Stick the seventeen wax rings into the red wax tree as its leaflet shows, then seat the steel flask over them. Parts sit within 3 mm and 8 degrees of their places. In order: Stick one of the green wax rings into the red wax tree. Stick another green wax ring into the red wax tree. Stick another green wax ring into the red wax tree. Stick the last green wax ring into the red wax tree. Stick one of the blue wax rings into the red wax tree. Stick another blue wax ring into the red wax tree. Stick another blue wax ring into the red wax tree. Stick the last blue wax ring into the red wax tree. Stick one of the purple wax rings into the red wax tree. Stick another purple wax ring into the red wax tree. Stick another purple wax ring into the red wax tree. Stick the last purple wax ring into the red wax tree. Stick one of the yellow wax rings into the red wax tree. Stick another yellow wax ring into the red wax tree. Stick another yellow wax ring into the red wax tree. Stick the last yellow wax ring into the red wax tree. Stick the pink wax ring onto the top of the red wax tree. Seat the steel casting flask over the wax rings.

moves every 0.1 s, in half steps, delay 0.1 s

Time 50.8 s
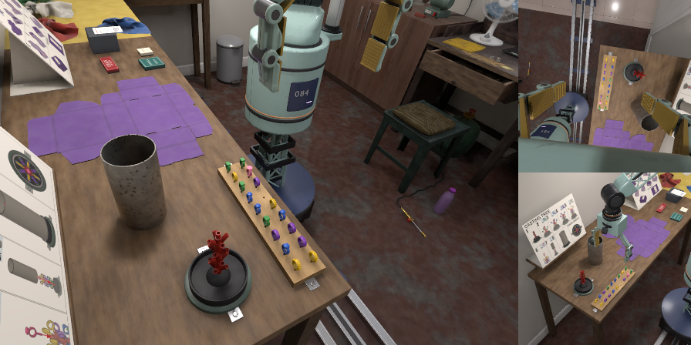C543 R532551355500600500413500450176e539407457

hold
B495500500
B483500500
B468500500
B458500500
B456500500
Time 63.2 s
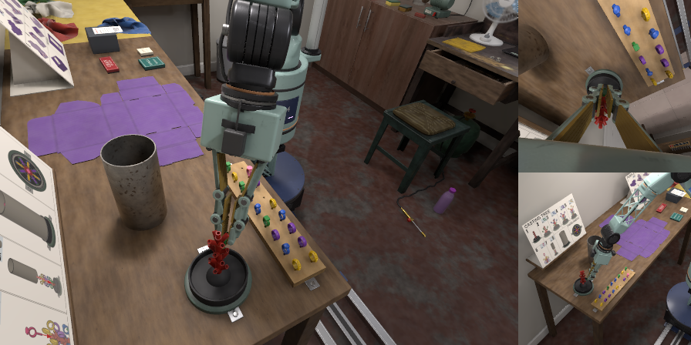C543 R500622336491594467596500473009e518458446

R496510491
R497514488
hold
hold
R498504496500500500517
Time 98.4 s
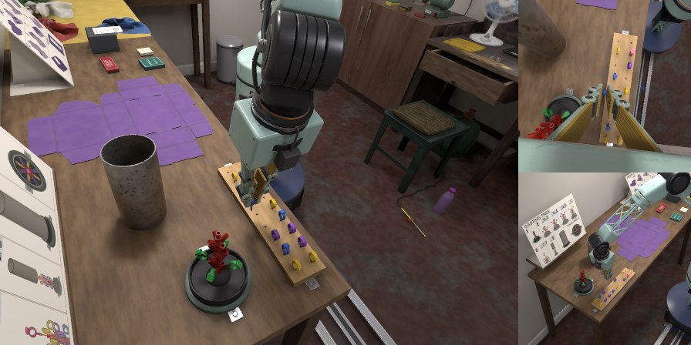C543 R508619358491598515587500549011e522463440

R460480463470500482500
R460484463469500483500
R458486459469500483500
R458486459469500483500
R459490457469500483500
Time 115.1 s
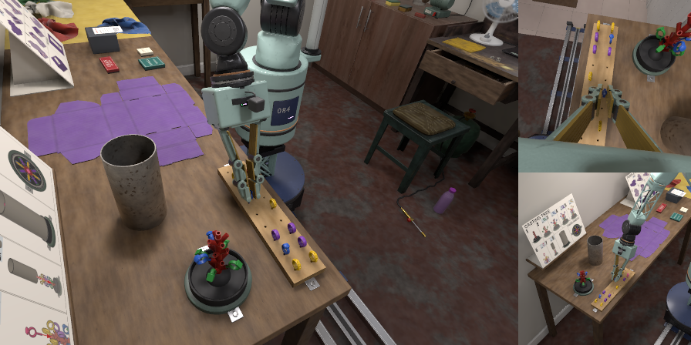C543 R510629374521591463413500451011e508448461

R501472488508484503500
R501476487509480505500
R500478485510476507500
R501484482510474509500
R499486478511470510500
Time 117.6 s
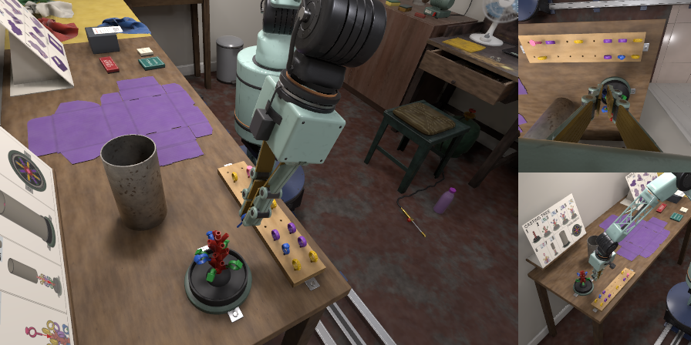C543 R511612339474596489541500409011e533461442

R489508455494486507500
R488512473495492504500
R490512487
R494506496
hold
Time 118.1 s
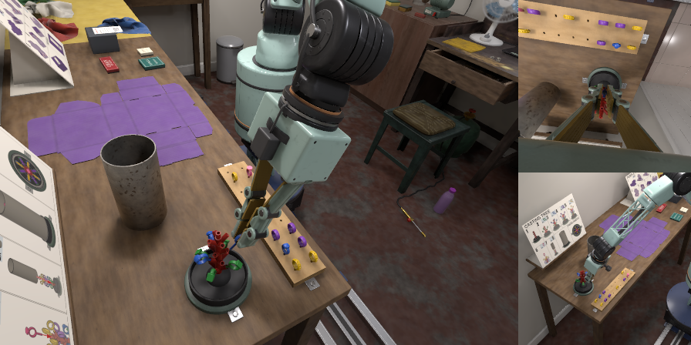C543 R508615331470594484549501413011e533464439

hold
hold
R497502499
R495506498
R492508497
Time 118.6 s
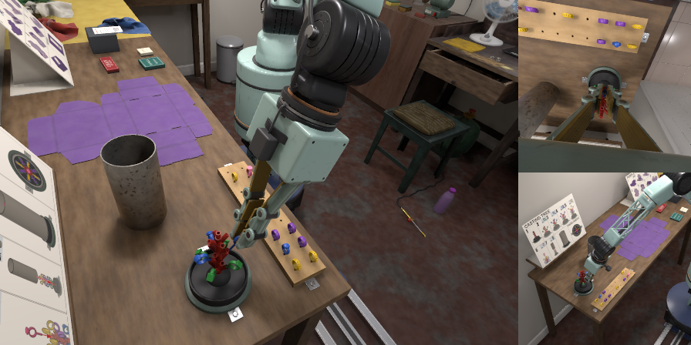C543 R508615331470594483549500413011e533464438

R492508497
R491510495
R489512494498500501500
R491510495
hold
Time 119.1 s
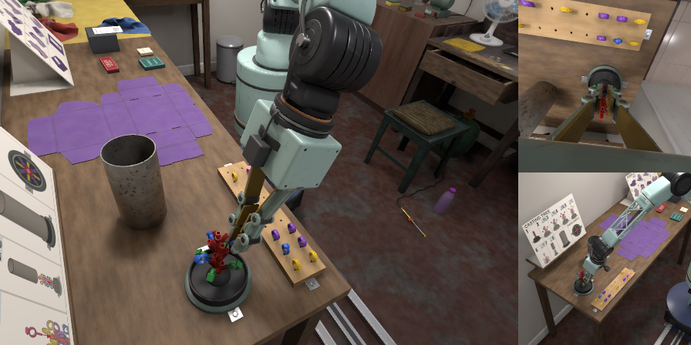C543 R505618329470594483549500413011e531466437

hold
R497502499500500500516
hold
hold
hold
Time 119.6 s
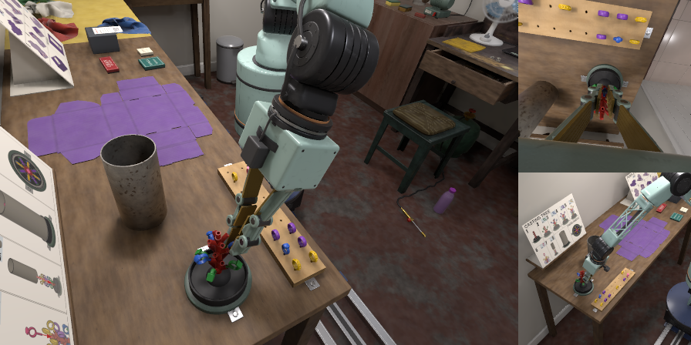C543 R505618329470594483549500413026e531466437

hold
hold
R506494504
R514484507
R523474512
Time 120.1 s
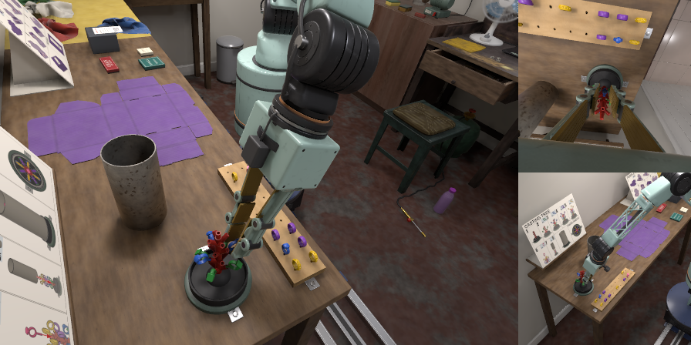C543 R507616330470594483549500413027e532464438

R529470516
R537474519503506497500
R544486520506514493500
R539500518506524489500
R525504511507530486500
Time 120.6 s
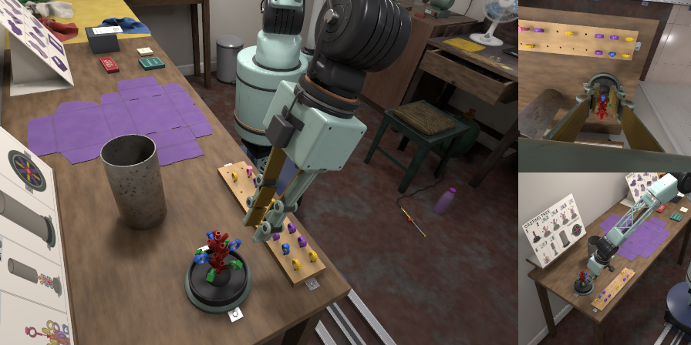C543 R516611335473595487540499408027e536461441

R513506505508532483500
R511508504507534482500
R509506505505534481500
R511506504503532481500
R511506504503532481500
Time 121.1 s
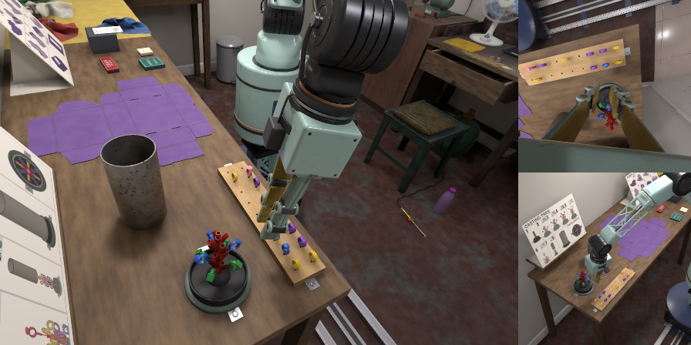C543 R520612336485599498510499400027e532465438

R511508504501534482500
R510506502500534480500
R512506503498532481500
R508508503498532481500
R509508505496532482500
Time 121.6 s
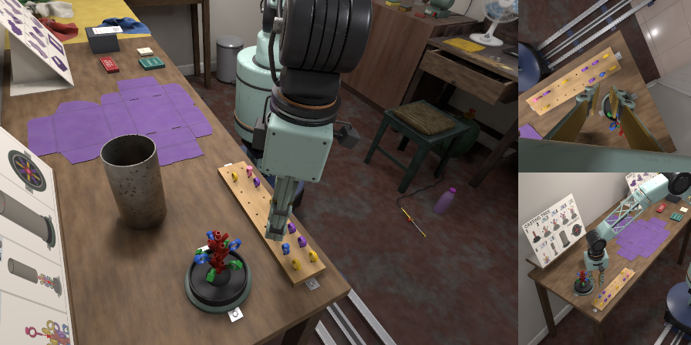C543 R523614337501600499478500402027e527466437

R508508503495532483500
R511506504495532483500
R507506501493532484500
R508506503493532484500
R510506502491532484500
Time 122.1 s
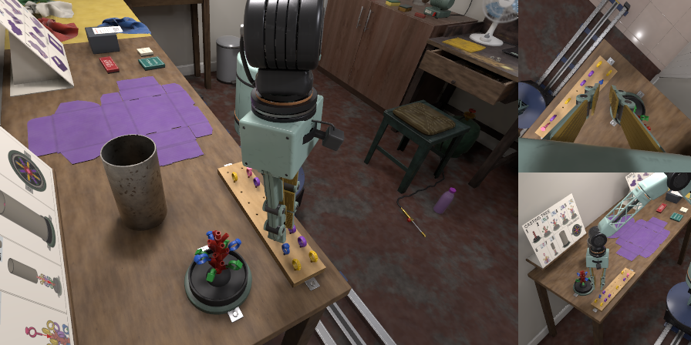C543 R525616338514599491449500414027e522463440

R508510503489532485500
R508510503489532485500
R506508504487532486500
R508508503487532486500
R507508501486532489500
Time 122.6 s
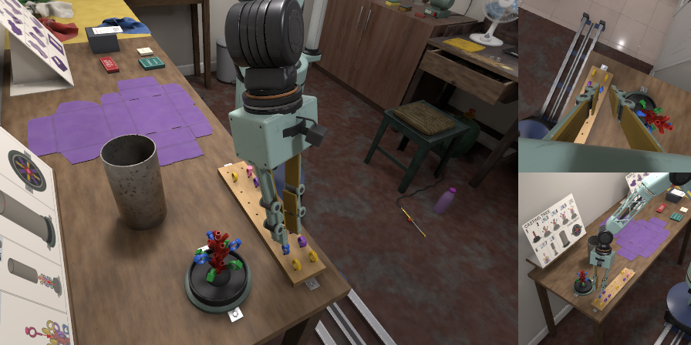C543 R528619339522595475425500434027e520458445

R507520501487530490500
R511534504488526492500
R509546505491518495500
R504552505497508497500
R501546502
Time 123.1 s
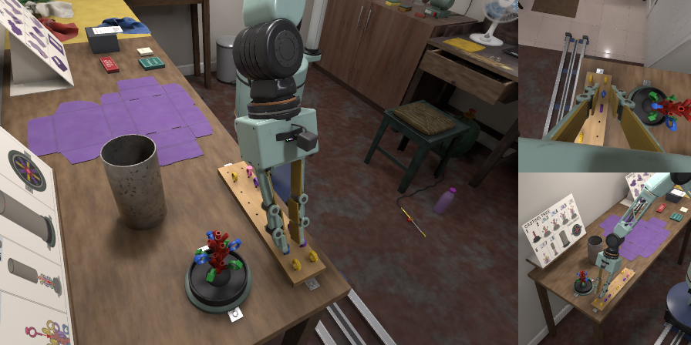C543 R530629340521591463413500451027e520460444

R500530500500500500500
R500514500
hold
hold
hold
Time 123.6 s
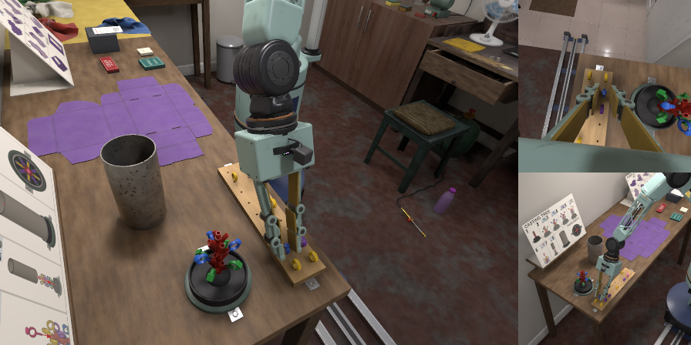C543 R529633339521591463413500451027e520462441

hold
R500502500500500500473
hold
hold
hold
hold
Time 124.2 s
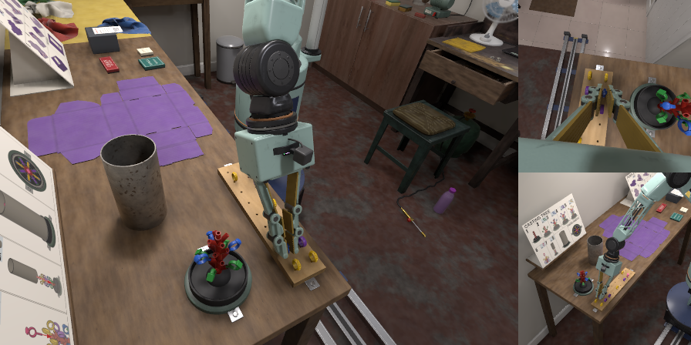C543 R529633339521591463413500451011e520462441

hold
R500490500
R500474500
R502464499503500501500
R498468495509500505500
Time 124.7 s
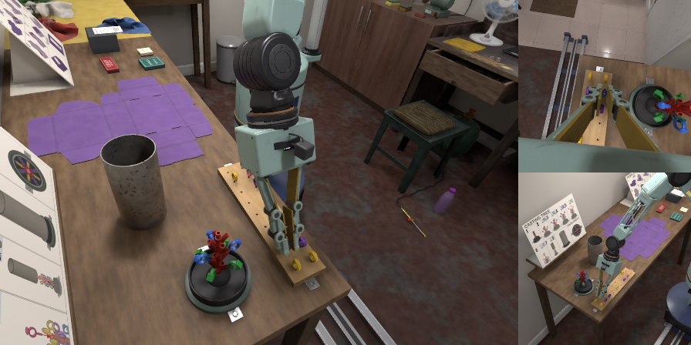C543 R530629339521591463413500451011e520460444

R493472490512500508500
R492474491514500507500
R486474484517500508500
R480474474521500513500
R474474466524500516500
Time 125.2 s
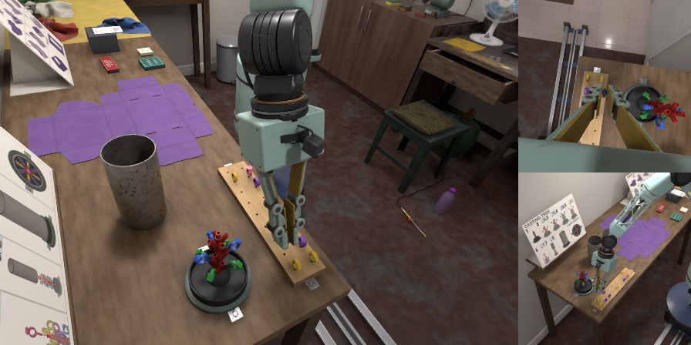C543 R527621335514596477413501451011e523461442

R469476459527500517500
R465480456528500518500
R465486454528500518500
R465486454528500518500
R464490453528500518500
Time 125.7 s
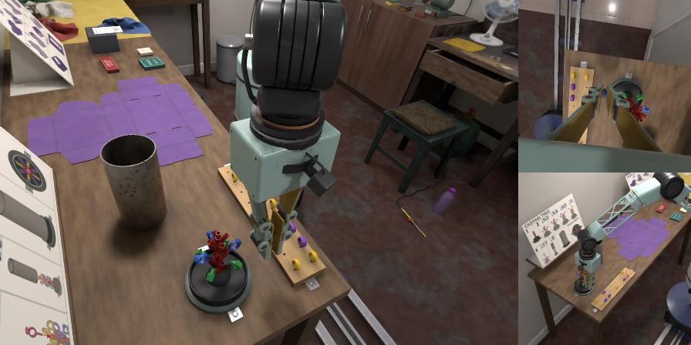C543 R517615324500600503413501451011e524477426

R467492455526500519500
R467494460525500517500
R469496464524498516500
R465504470521498513500
R466512478516500512500
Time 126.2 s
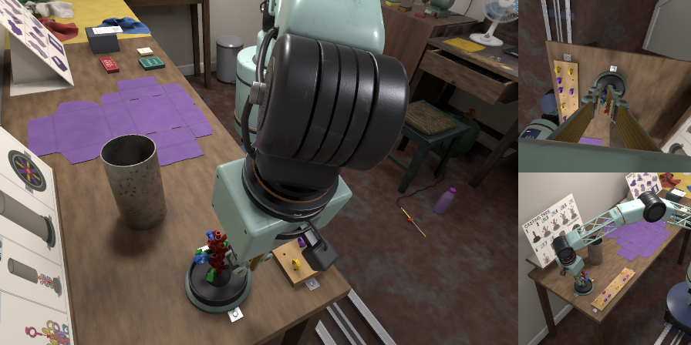C543 R507612313487596525413501451011e525505407

R474516492510500509500
R488516503
R496510506
hold
hold
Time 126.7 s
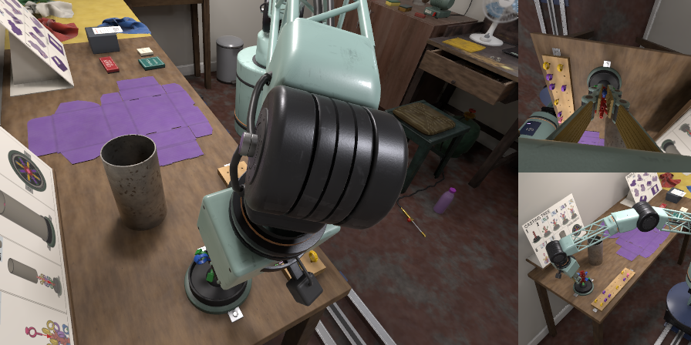C543 R503615313483594530413500451011e524513404

hold
R497504503
R495508504
R493508505
R494508507
R494510511
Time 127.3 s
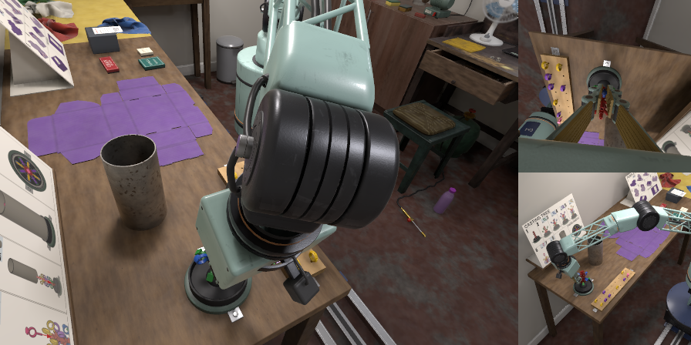C543 R502616314483594530413500451011e523511404

R494512511
R496508506
hold
hold
R499502503500500500516
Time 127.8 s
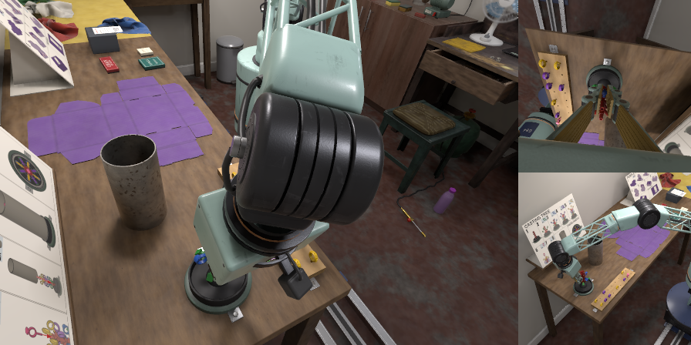C543 R502618315483594530413500451011e523510405

hold
hold
hold
hold
hold
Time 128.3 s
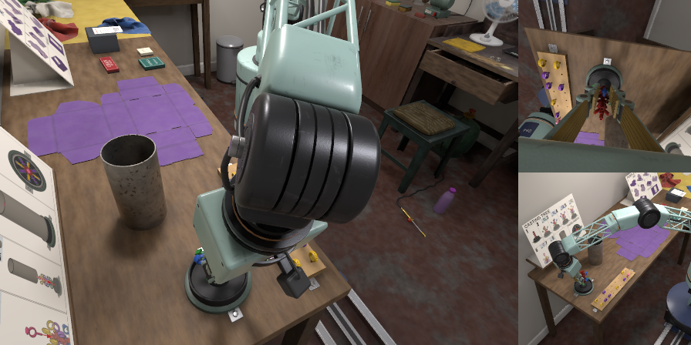C543 R501618316483594529413500451027e523509405

R504496494
R507486486
R513476479
R520468476
R529474487497500497500
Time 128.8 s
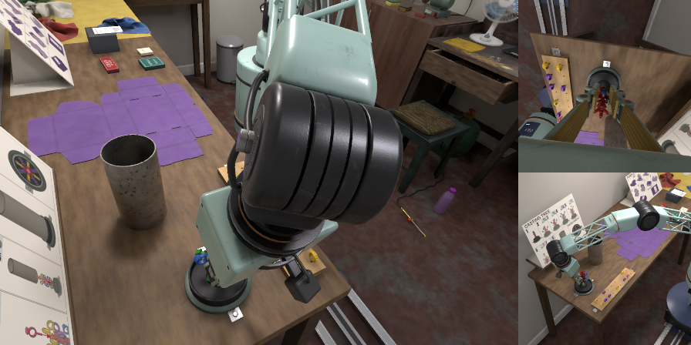C543 R504613312483594529413500451027e524513403

R538488512490500493500
R544494531485500491500
R547500538479498487500
R547504543476500486500
R548504549473500483500
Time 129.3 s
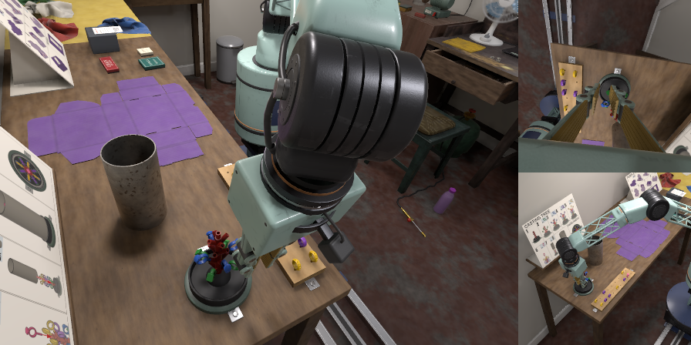C543 R516613319490598516413499451027e528490417

R550508554472500482500
R550508559472500482500
R551512556471500480500
R551516556471500480500
R549520557472500482500
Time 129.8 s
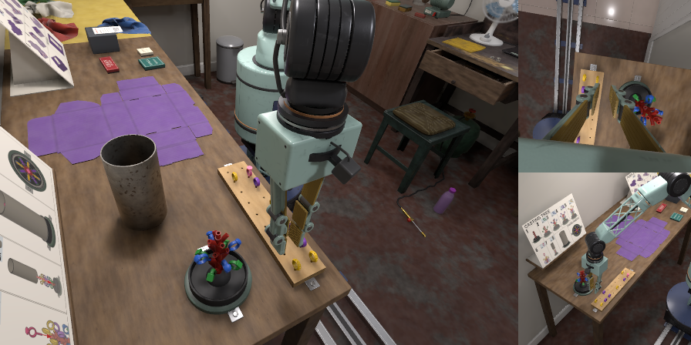C543 R530617334505599489413499450027e529463439

R544526551475500483500
R534534537479500483500
R526540530483500486500
R515544520490500491500
R504548509
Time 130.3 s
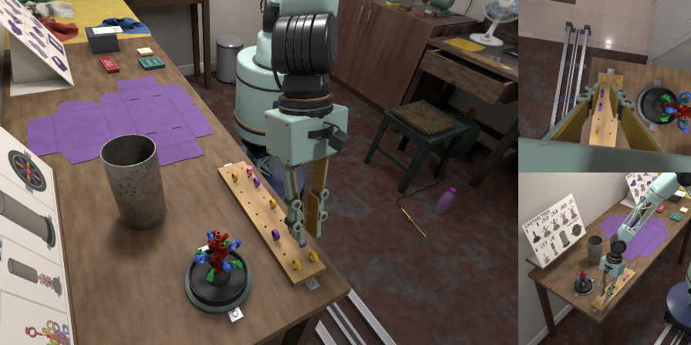C543 R539626344515594470413498451027e529457446

R499544498
R499528498
R500512500
hold
hold
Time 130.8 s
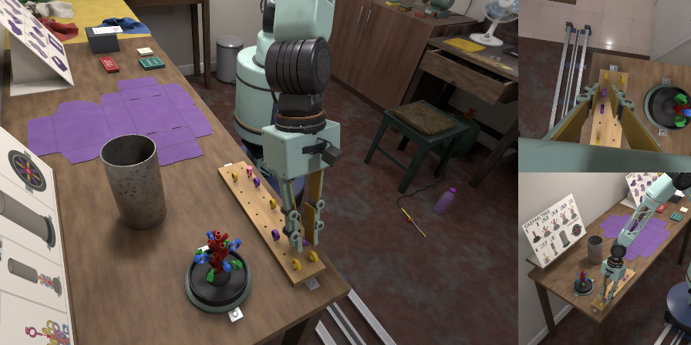C543 R539633344516594470413500451027e528461442

hold
R500500500499500498473
hold
R500500500500500500500
hold
R500500500
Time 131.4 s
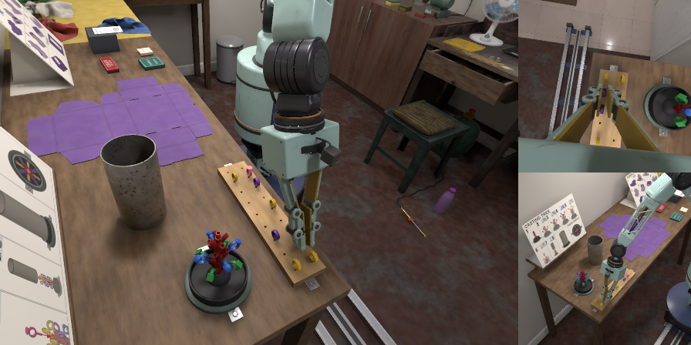C543 R539633344517594470413500451007e528461442

hold
hold
R500488500
R500470500
R498456496503494503500
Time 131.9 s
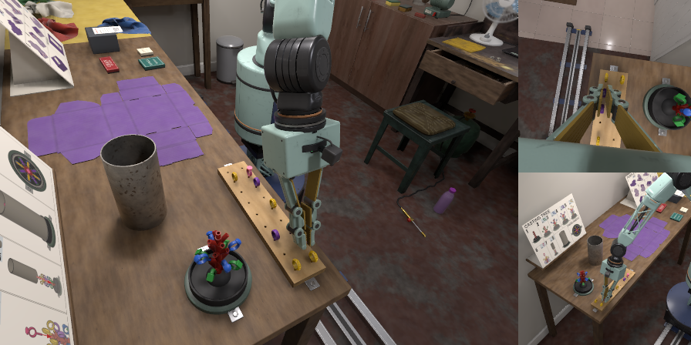C543 R539630344517594470413500451007e528459444

R494454492512486508500
R487460486520480511500
R481464482522476514500
R476472480521476517500
R475476478519476518500
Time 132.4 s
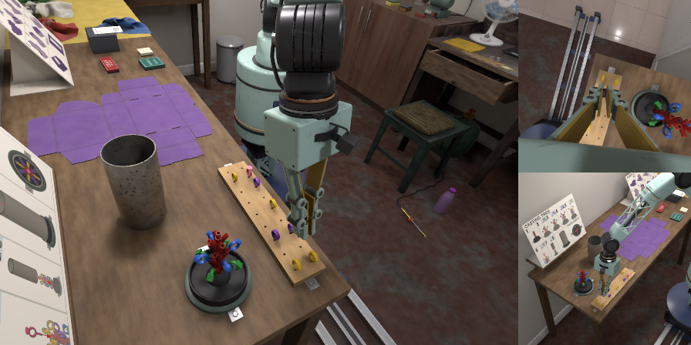C543 R535619341511599487424500435007e529460442

R473478475519476518500
R473480475518474521500
R473482473517474523500
R473482473515476524500
R472484471515476524500
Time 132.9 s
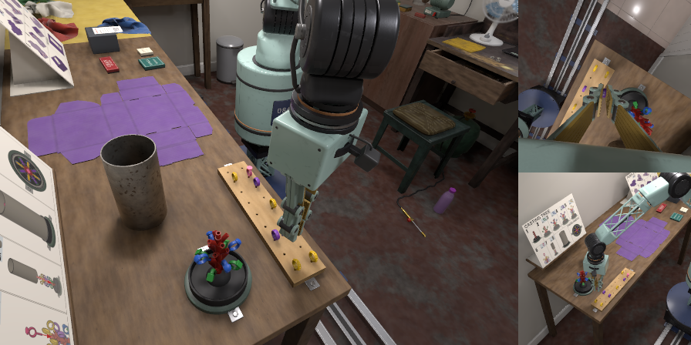C543 R528613334495600504441500419007e532470433

R470486472515476524500
R470486472513476525500
R470486472511474526500
R467486471509474526500
R463488470508474527500
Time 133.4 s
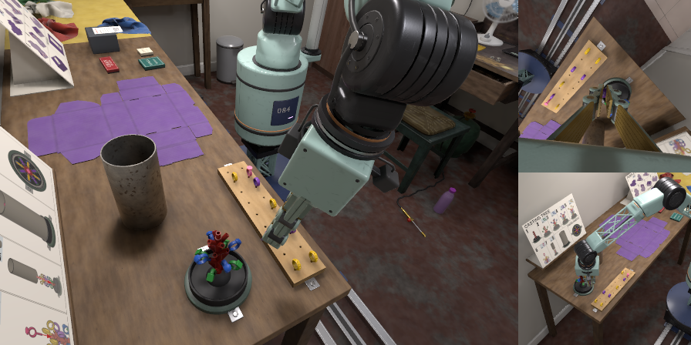C543 R520608326474596512462501408007e537480424

R459492472506478524500
R458500475504484520500
R464506483501490513500
R479512496
R490510502
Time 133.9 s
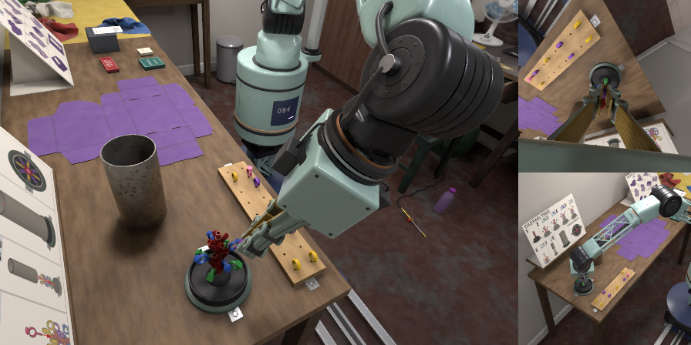C543 R510608321460591511473500404007e539485420

R496504502
hold
hold
R496504500
R494508501
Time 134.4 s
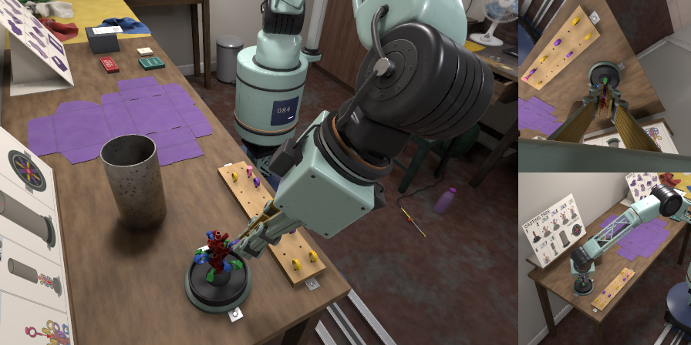C543 R509609321460591511474500404007e538485420

R492510501
R493510503
R488510503
R486516504
R490514502
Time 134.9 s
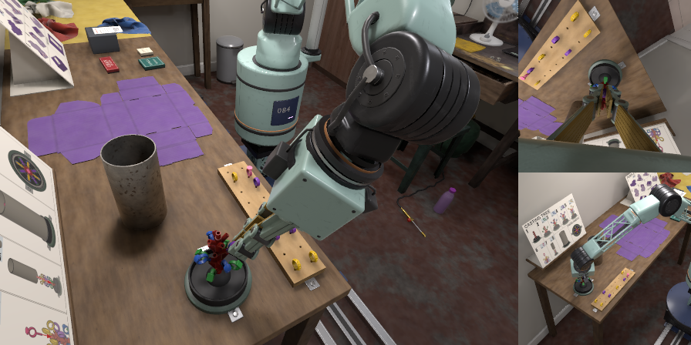C543 R507611322460591511473500404007e537486420

hold
hold
R496506500500500500519
hold
hold
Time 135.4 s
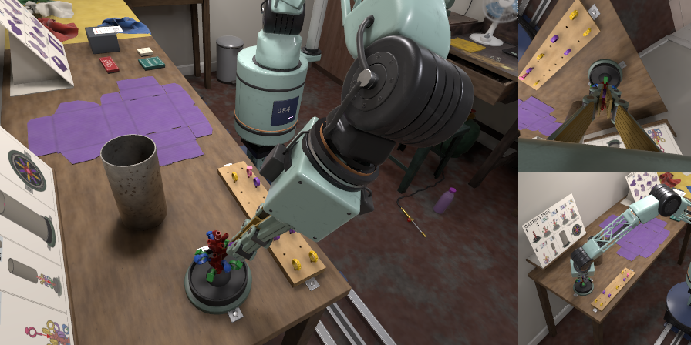C543 R507611322459591511473500404011e537486420

hold
hold
hold
R506494499
R516484497
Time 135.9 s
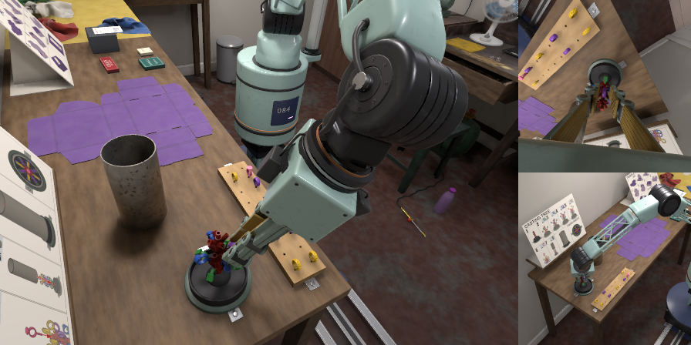C543 R507612322460591511473500404026e537485420

R526474495
R533468494
R537476504500504496500
R537490521497512488500
R532504532495520483500
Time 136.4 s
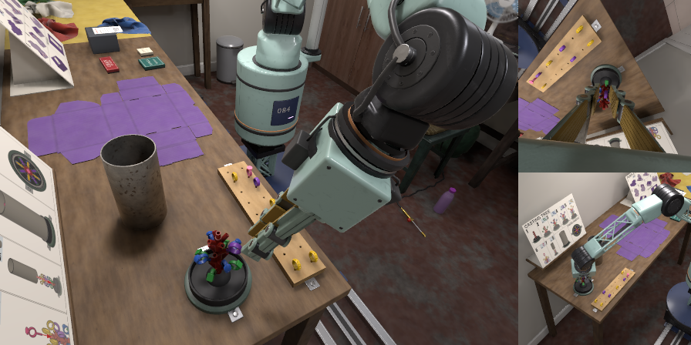C543 R516606323463592511470499405026e540482422

R527506536493524479500
R522512536491524475500
R521514539491524474500
R521514539489524474500
R521514537490524476500
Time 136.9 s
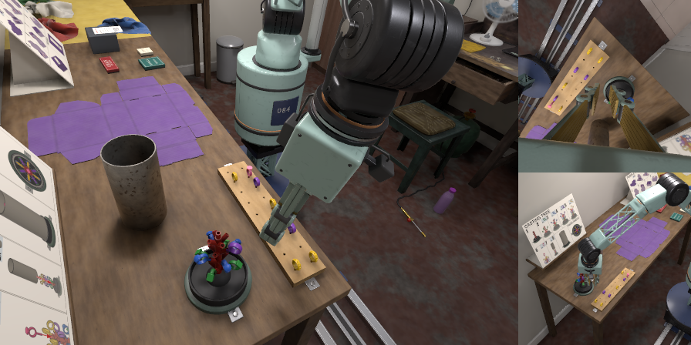C543 R523609333484598508449498414026e535472431

R521514537488524477500
R520516535485524476500
R519516538486524478500
R516518537486524478500
R519520533484524479500
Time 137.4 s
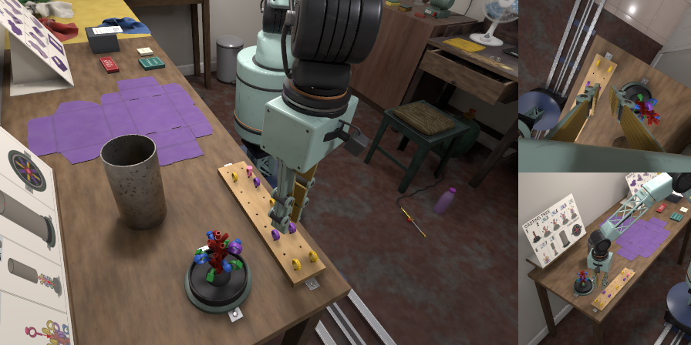C543 R528614342503600496431499427026e529461442

R517520534482524479500
R517522534481524482500
R516526532481524482500
R514532527482522484500
R510538522484520488500
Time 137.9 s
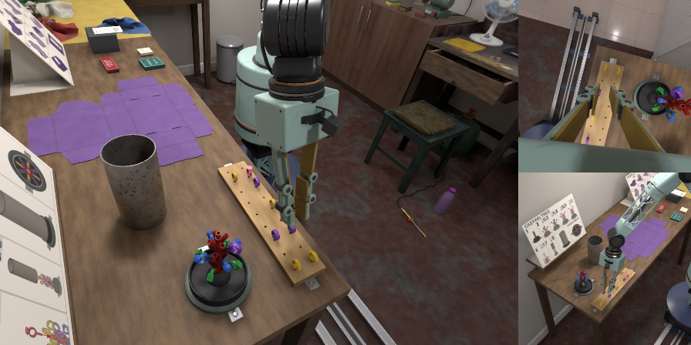C543 R533621351515596476417499445026e526453451

R505544517487514490500
R500548511496508495500
R497546503
R501532502
R501518502
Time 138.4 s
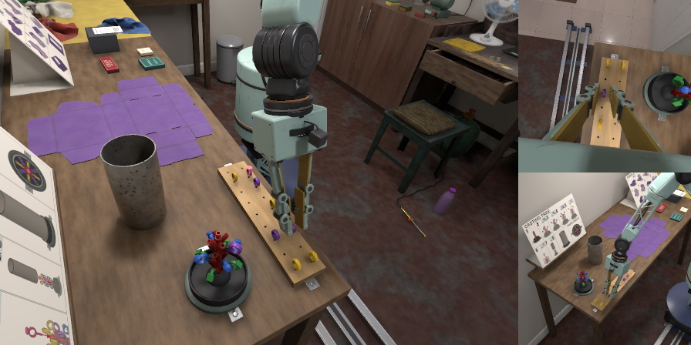C543 R534633353517594470413500451026e525457447

hold
hold
hold
R500500500500500500474
hold
hold
